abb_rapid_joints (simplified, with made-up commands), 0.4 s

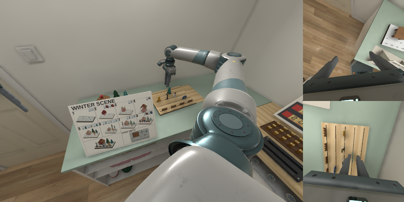R joints 86 83 -88 87 90 -87 -57, 498 -667 132, 0 1 -100, 88 -48 0, 22. L joints 104 27 -90 79 101 -99 58, 683 159 309, 0 1 -100, 9 -100 -1, 128. Torso joints 700. Base. Head -47 44. Camera 111 -63 629, 49 -52 -70, -73 -68 0
T_ROB_R: MoveAbsJ [85.7,82.9,-88.4,87.4,89.8,-87.0,-57.2], v10, fine, tool0;
T_ROB_R: g_MoveTo 22.3;
T_ROB_L: MoveAbsJ [104.3,27.2,-90.2,79.2,101.4,-98.7,57.9], v10, fine, tool0;
T_ROB_L: g_MoveTo 128.0;
Set_torso [700.0];
Set_base [0.0,0.0,0.0];
Set_head [-47.1,44.1];

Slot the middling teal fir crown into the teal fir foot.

T_ROB_R: MoveAbsJ [83.9,83.8,-89.0,86.8,89.5,-84.9,-62.3], v60, fine, tool0;
Set_base [0.0,-0.1,0.0];
Set_head [-47.0,44.0];
